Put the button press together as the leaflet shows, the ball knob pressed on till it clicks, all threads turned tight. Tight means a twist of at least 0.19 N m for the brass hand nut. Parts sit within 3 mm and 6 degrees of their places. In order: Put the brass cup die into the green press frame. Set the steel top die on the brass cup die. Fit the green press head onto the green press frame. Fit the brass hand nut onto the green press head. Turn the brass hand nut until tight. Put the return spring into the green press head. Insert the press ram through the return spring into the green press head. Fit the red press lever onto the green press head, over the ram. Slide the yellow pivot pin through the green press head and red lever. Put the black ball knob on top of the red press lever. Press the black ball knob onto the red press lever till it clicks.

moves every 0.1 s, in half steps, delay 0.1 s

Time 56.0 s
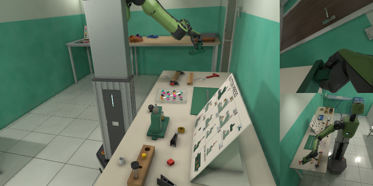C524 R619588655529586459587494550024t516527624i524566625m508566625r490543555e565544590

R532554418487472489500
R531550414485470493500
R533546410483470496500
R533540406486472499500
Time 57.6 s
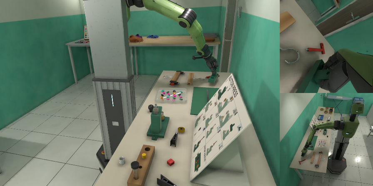C524 R633624602536589472552505585024t516527624i524566625m508566625r490543555e568524561

R496508500500498498500
hold
hold
R494490503
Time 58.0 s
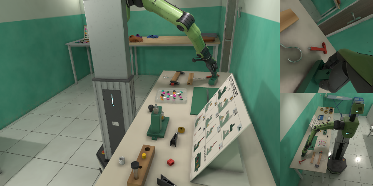C524 R633627602537589473551505586024t516527624i524566625m508566625r490543555e566528561

hold
hold
R496492500
R498496500t500535485i498484495m498483493
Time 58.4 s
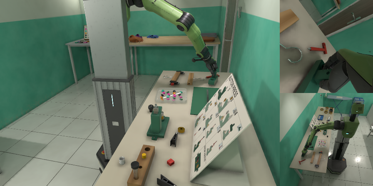C524 R633627602537589473551505586024t516527624i524566625m508566625r490543555e566528561

R498498502
R496500502500502498500
R496502502
R496502502
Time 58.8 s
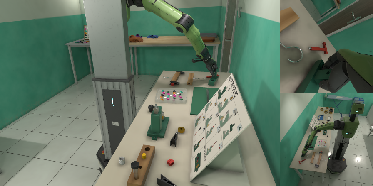C524 R633628602538589473552504585024t516527624i525566625m507566625r490543555e565530562

R496500502
R494498503
R494496501
hold
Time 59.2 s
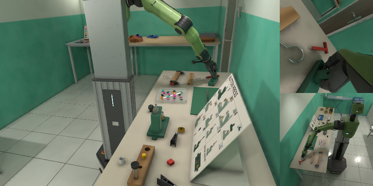C524 R633630602538588473552504585024t516527624i524566625m507566625r490543555e564532562

hold
R498502500500500500500t500519494i499492498m499492497
Rt501500500i500500501m500499500
Rt500499500i500502500m500502500
Rt500498500i500503500m500503500
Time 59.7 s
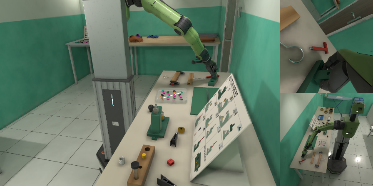C524 R633630603539588473552503585025t516526624i525567626m507566625r490543555e563533563

Rt500497500i500504500m500504500
Rt500493500i500508500m500508500r500499503
Rt500491500i500508500m500508500r500499505
R498498500t499494500r500499505
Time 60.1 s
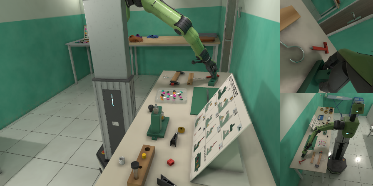C524 R633630602538588473552503585037t516520625i525573626m507573625r490543557e563533563

Rt499498500i499502500r500499505
Rr500499505
Rr500499504
Rr500499503
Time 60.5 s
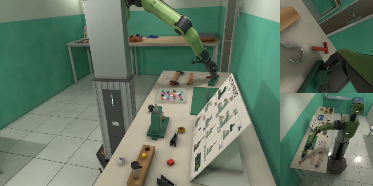C524 R633630602538588473552504585045t515516625i524577626m507577625r490541563e563533563

Rr500499502
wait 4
R502500500
hold
hold
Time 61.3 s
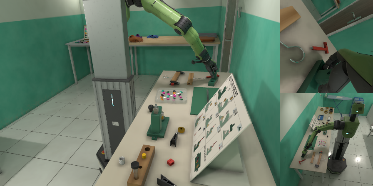C524 R633630602538588473552503585045t515517625i524577626m507577625r490540566e563533563

R498490500
R494478503
R491464507498500502500
R489456507496502502500
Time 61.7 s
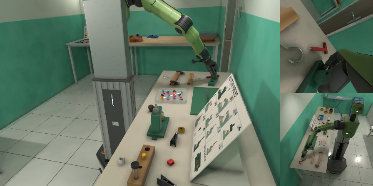C524 R633627603538588473552504585045t515517625i524577626m507577625r490540566e566528561

R487454509496502504500
R489456511496504502500
R496458521498510496500
R503458530499516490500
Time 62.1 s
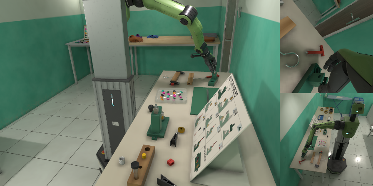C524 R631618605536588470554507584045t515517625i524577626m507577625r490540566e573516562

R512464537502522484500
R520472540504528479500
R520478542504532479500
R513480545502534484500
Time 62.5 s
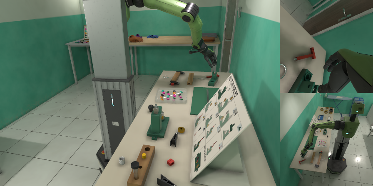C524 R634611613540584464568498573045t515517625i524577626m507577625r490540566e572520565

R503480550501536488500
R495476553501536492500
R483472554500536496500
R475468553500536500500
